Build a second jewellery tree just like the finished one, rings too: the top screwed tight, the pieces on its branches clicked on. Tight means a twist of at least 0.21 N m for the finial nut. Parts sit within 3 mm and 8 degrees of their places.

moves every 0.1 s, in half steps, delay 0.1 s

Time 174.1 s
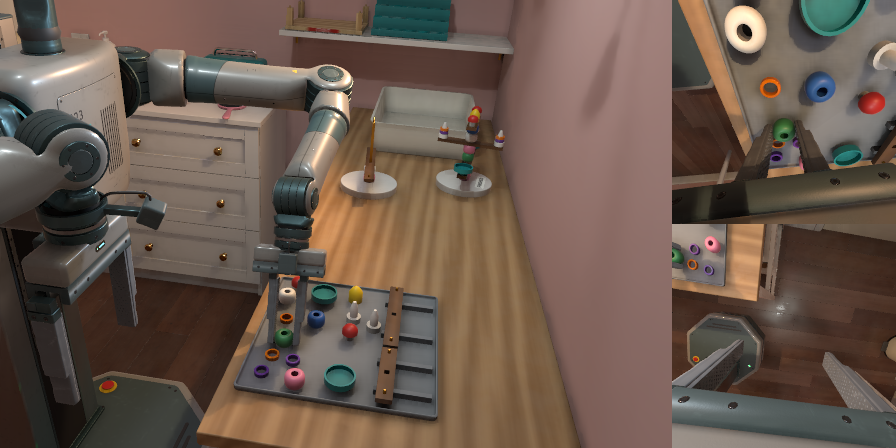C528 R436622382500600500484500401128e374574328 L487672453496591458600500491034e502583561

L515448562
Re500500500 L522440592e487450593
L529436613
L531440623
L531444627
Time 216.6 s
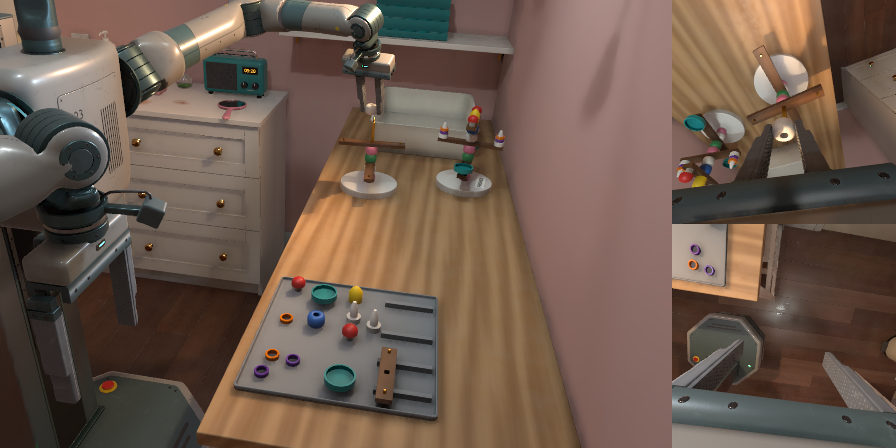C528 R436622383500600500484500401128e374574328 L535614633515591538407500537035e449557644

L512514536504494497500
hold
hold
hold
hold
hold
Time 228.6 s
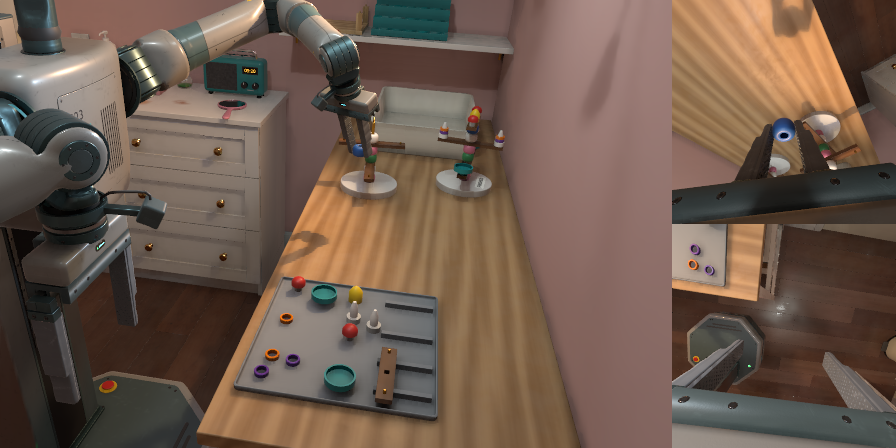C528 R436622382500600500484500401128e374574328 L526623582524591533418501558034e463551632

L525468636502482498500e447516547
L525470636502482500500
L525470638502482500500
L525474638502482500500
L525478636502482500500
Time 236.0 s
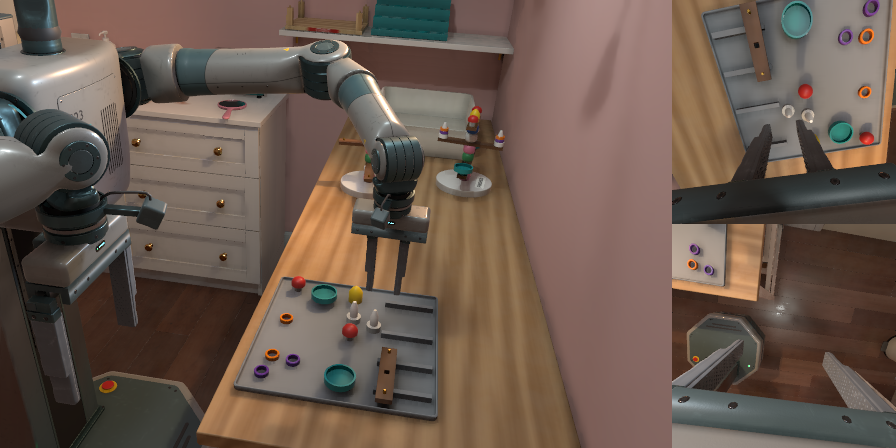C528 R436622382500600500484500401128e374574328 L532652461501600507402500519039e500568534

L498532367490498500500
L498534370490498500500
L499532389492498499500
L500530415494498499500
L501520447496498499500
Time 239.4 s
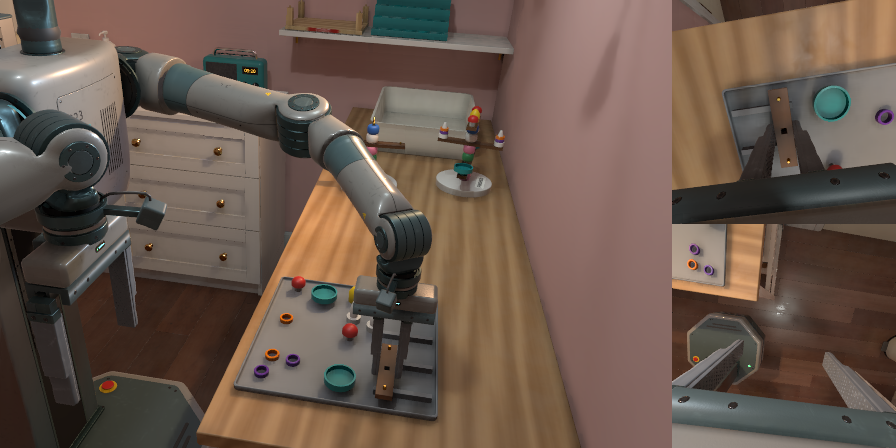C528 R436622382500600500484500401128e374574328 L533668435501600500401501517027e494582512

L500440622
L500442634
L501446638500498502500
L501448638
L501450638e509454624
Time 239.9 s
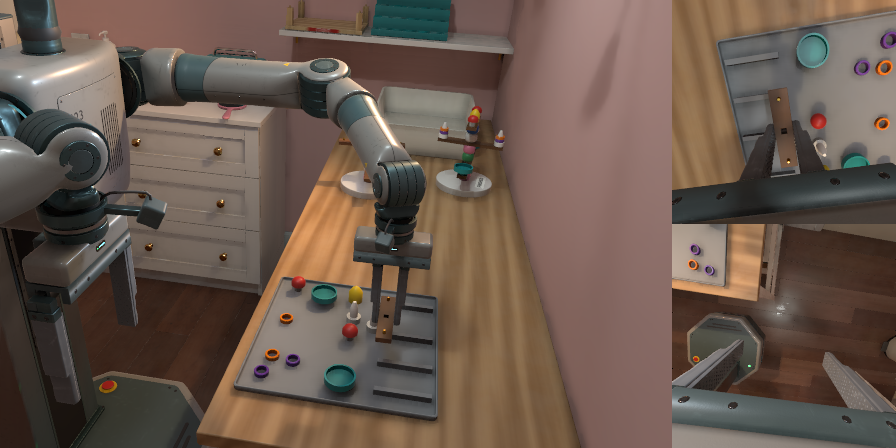C528 R436622382500600500484500401128e374574328 L534657460501600499401502516027e502571542

L501452640502498502500e501460626
L500456642e495466625
L500456642500498502500e489472626
L502456642500498502500e482474623
L502456642500498502500e476474620
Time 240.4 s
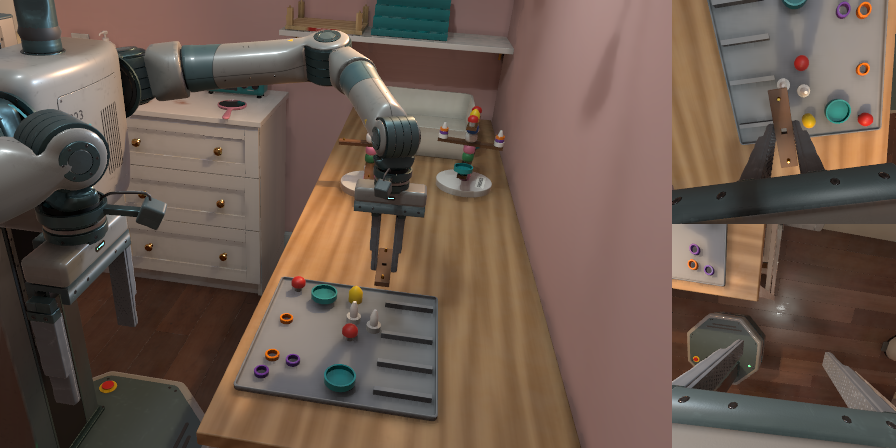C528 R436622382500600500484500401128e374574328 L534647489501600499401501514027e500563570

L501460640
L501460640500498502500
L501462640
L502460642
L499462640502498500500
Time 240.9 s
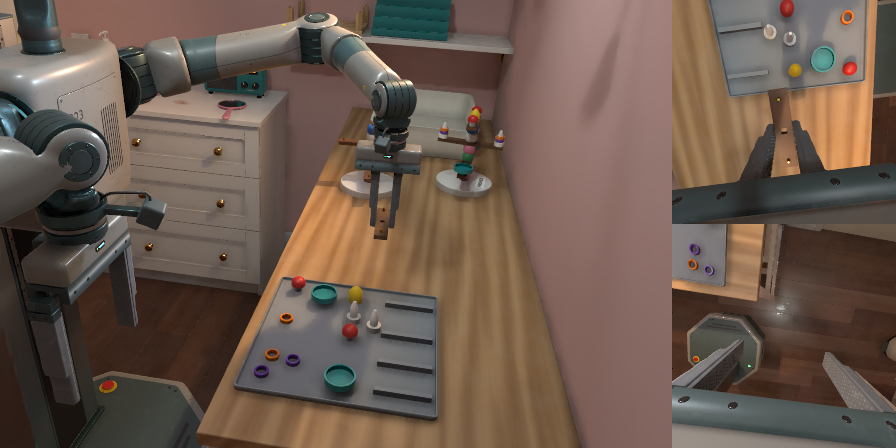C528 R436622382500600500484500401128e374574328 L535639518500600499401500513027e492559595

L500462642
L501462640502496500500
L502464642e442492589
L501464640
L502466642
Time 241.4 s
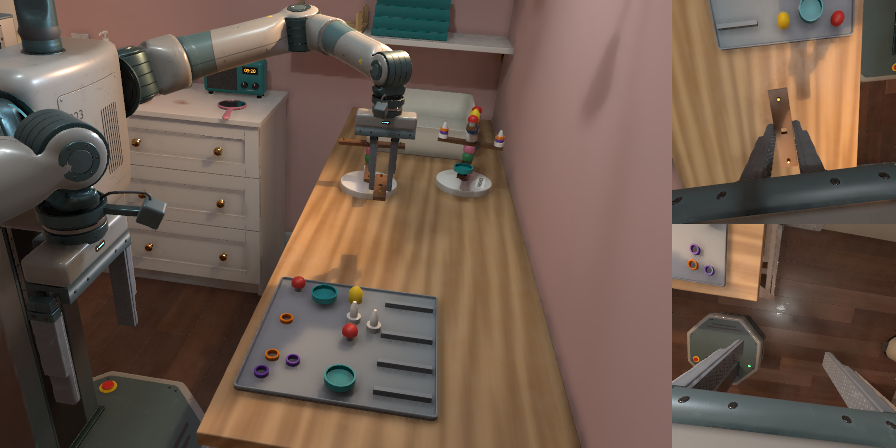C528 R436622382500600500484500401128e374574328 L535631548501600499401501511027e480557616

L502466642500498500500
L502466642
L501468640
L499468640502498502500e446502552
L501468640e451502545
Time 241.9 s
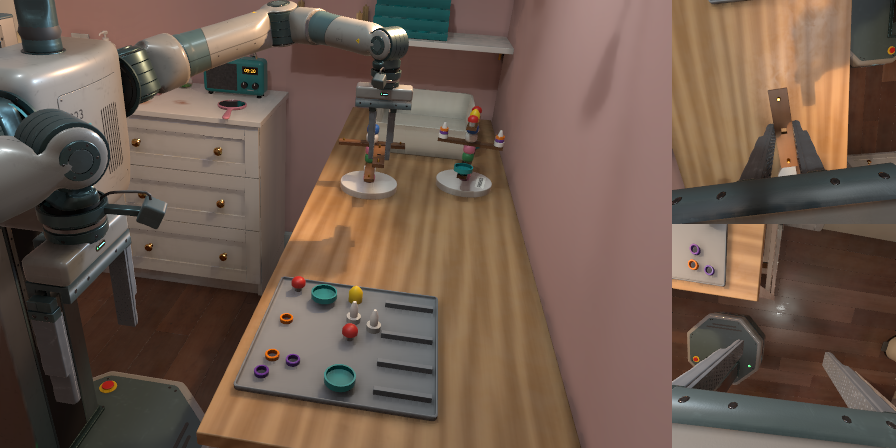C528 R436622383500600500484500401128e374574328 L536624577501600499401501511027e467559631

L502470642502498500500e454502540
L502470642502498500500e456508538
L500474642e459506533
L500474642502498500500
L502478642
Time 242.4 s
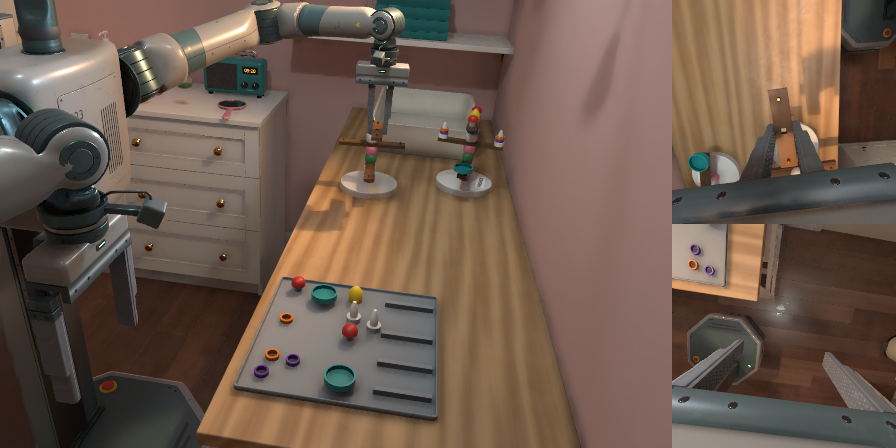C528 R436622383500600500484500401128e374574328 L536619607500600499400500509027e457560640

L501482640502496500500
L502488632
L500500608
L499510577
L499510543
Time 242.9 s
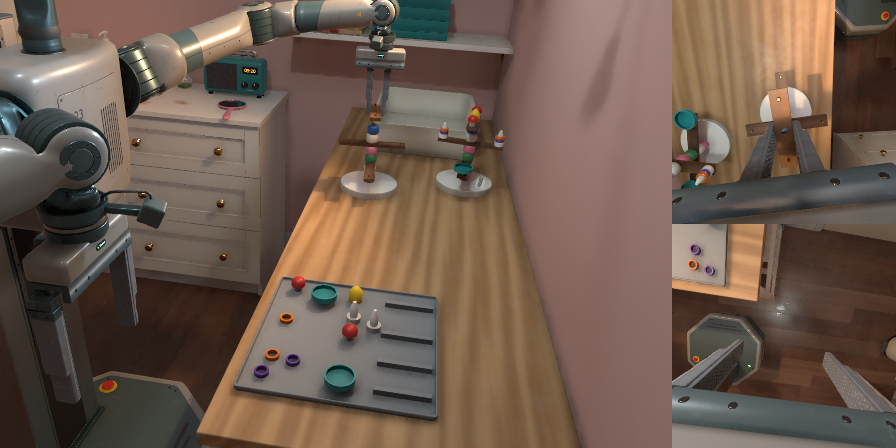C528 R436622383500600500484500401128e374574328 L537616634500600499400500507027e453562643

hold
hold
hold
hold
hold
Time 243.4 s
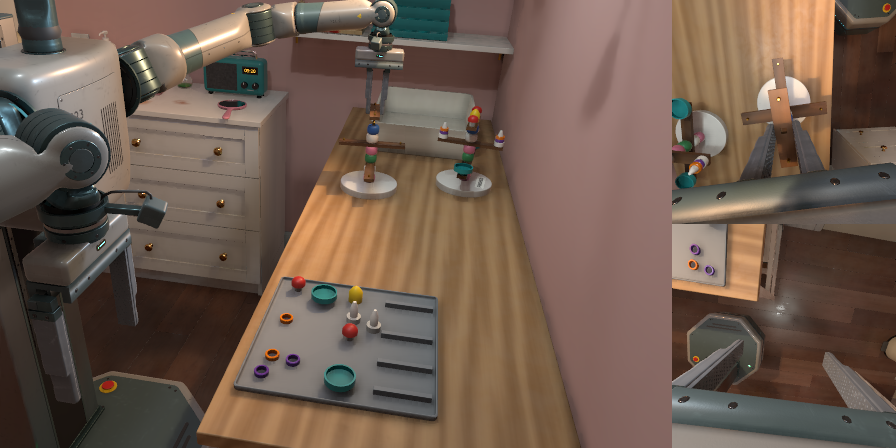C528 R436622383500600500484500401128e374574328 L537618638500600500400500507027e453563643

L498498498
L497498496
L497498494
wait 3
L498506500
L498514502498498500500
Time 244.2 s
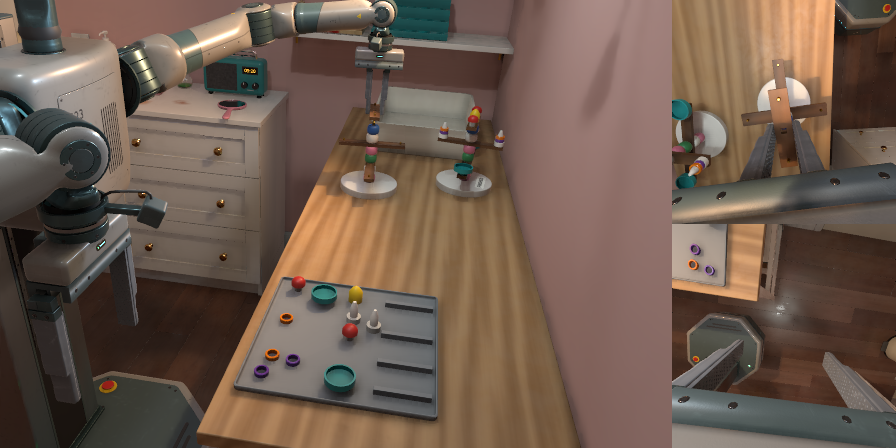C528 R436622383500600500484500401128e374574328 L537618637500600500400500507027e453563643

L498520502
L498522500
L498522500
L496522499
L498520498
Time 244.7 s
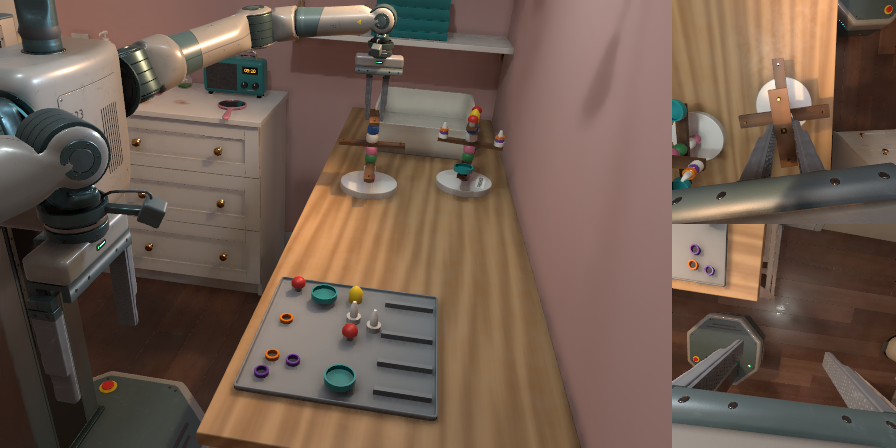C528 R436622383500600500484500401128e374574328 L537623638500600499400500507027e453565643

L498518498
L498512498
hold
hold
L498498500
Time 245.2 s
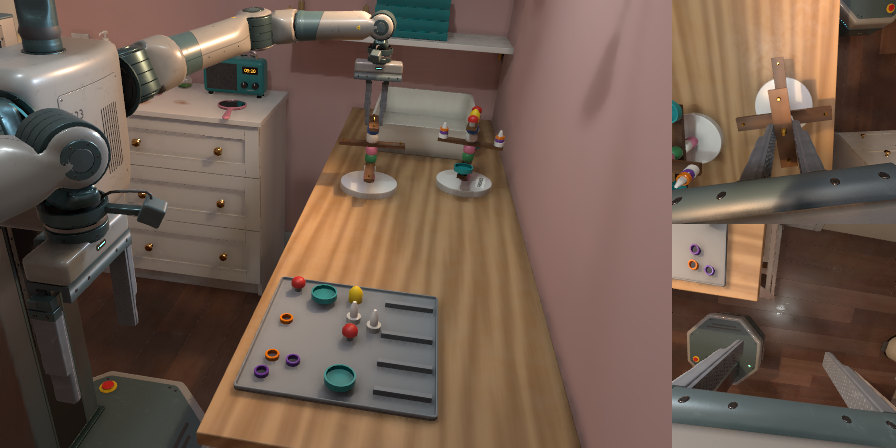C528 R436622383500600500484500401128e374574328 L537626638500600499400500507027e452566644

hold
hold
L498498498500500500515
L498498498500500500509
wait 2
L496490490
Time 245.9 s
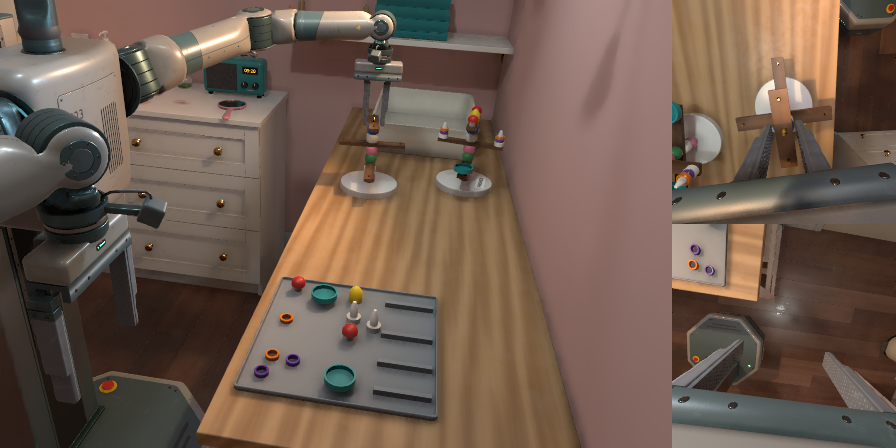C528 R436622383500600500484500401128e374574328 L537626638500600499400500507036e452566644

L496474476e501486496
L495464446500502498500e507478493
L491460410500504500500
L486470381500508500500
L483484363500510500500
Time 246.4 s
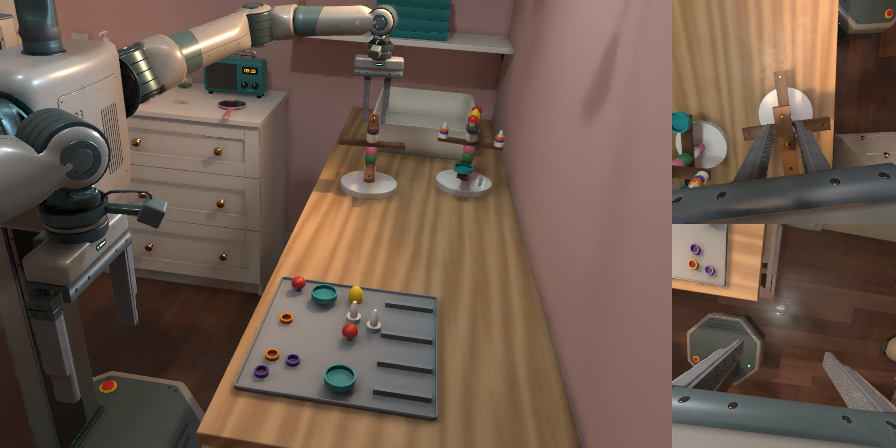C528 R436622383500600500484500401128e374574328 L536620625500600499400500509036e453562643

L482500357500510500505
L484512355500510500500
L484520357498512500500
L484526357498512500500e543490466
L482530357498512500500e546488462
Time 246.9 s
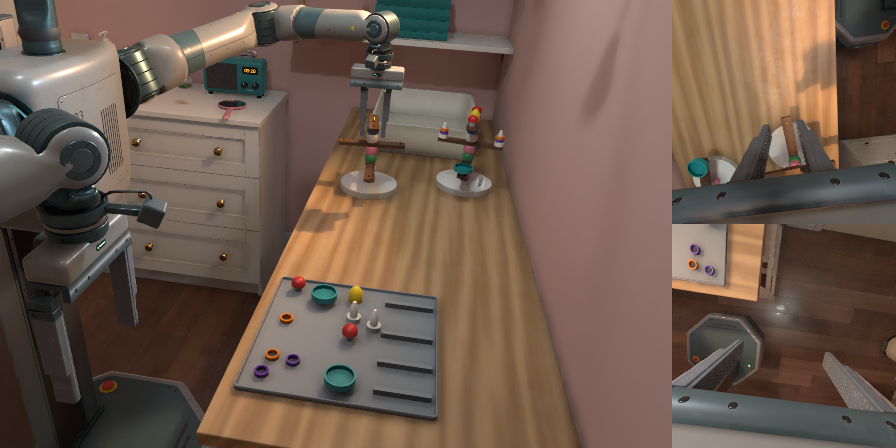C528 R436622383500600500484500401128e374574328 L533623595501600500401501517041e459561638

L480534359498512500500
L480536359498512500500
L483538361498514500500
L485538361498514500500
L483540363498512500500e567500428
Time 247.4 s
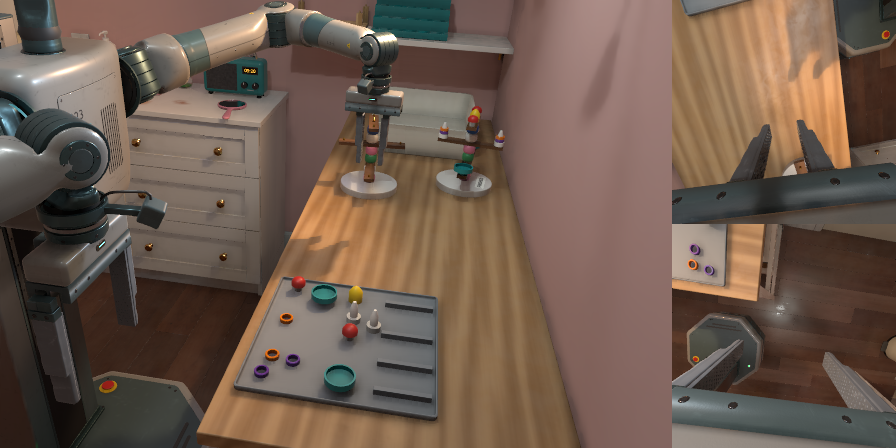C528 R436622383500600500484500401128e374574328 L530631565500600500403500526041e471560627

L483542363498512500500e566496422
L481544363498512500500
L483544363498514500500
L483546363498514500500
L483548365498512500500
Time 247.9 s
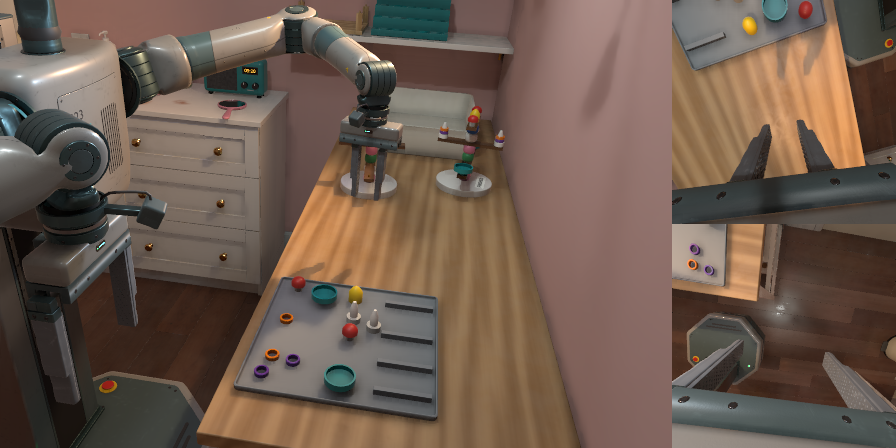C528 R436622382500600500484500401128e374574328 L527640536500600500406500535041e485560610

L484550367498512500500
L484550367498512498500
L482552367498514498500e550522386
L482554369500514498500
L485556375500512500500
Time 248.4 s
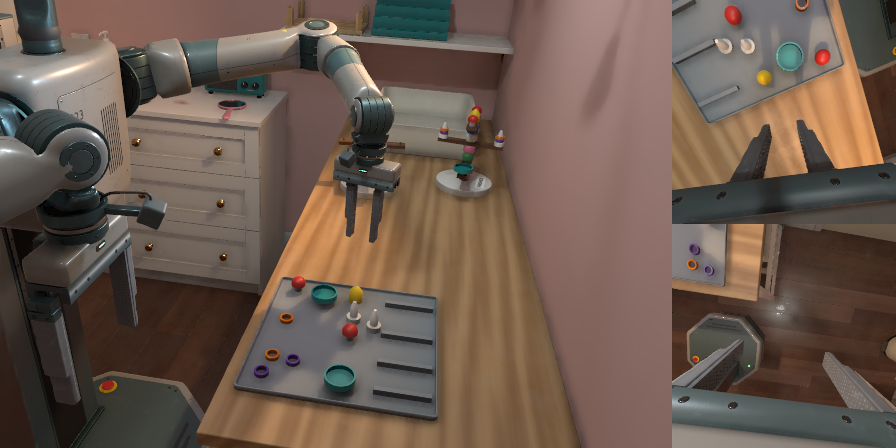C528 R436622382500600500484500401128e374574328 L524651508500600500410500543041e497565586

L486552391498510500500
L488546417498508500500
L491530449498506498500
L496516474
hold
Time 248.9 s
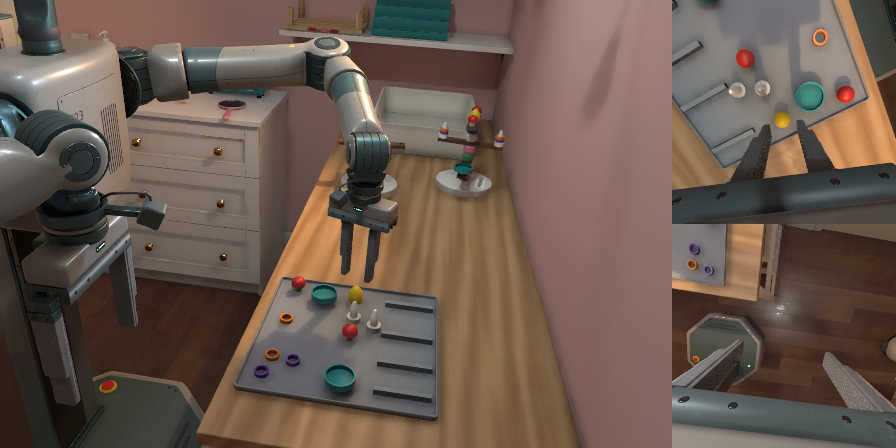C528 R436622382500600500484500401128e374574328 L522660491500600500412500548041e501570571

hold
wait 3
L499498504
hold
hold
L499498504
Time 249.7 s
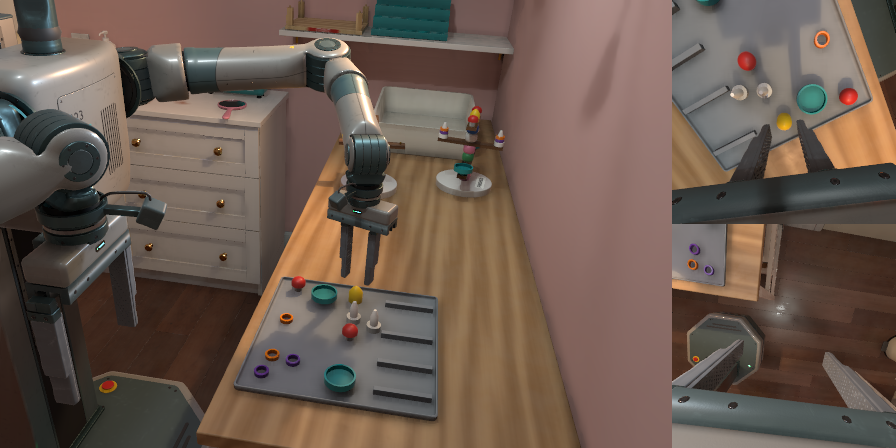C528 R436622382500600500484500401128e374574328 L522660491500600499413500548041e501571571

hold
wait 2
L498512502
L498528502
L498550502
L500560502
